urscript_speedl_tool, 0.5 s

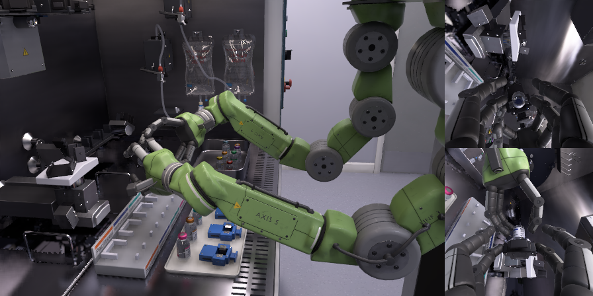R -167 296 791, -67 25 -70, -41 -91 7, 78, tips 18 -47 147, 18 46 147, -18 35 148, -18 -35 148. L -200 305 749, -64 11 76, -13 -99 3, 40, tips 18 28 146, 18 -28 147, -18 -28 147, -18 28 147. Base. Camera 1401, -1 34 94, 100 3 0

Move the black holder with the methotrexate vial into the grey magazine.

speedl(in_tool([0.001, 0.000, 0.000, 0.00, 0.00, 0.00]), a=5) # right
rq_move(98) # right
set_thumb([0.000, 0.000, 0.000]) # right
set_index([0.000, 0.000, 0.000]) # right
set_middle([0.000, 0.000, 0.000]) # right
set_ring([0.000, 0.000, 0.000]) # right
speedl(in_tool([-0.001, 0.001, 0.003, 0.00, 0.00, 0.00]), a=5) # left
rq_move(174) # left
set_thumb([0.000, 0.000, 0.000]) # left
set_index([0.000, 0.000, 0.000]) # left
set_middle([0.000, 0.037, -0.007]) # left
set_ring([0.000, -0.037, -0.007]) # left
set_base([0.000, 0.000, 0.000])
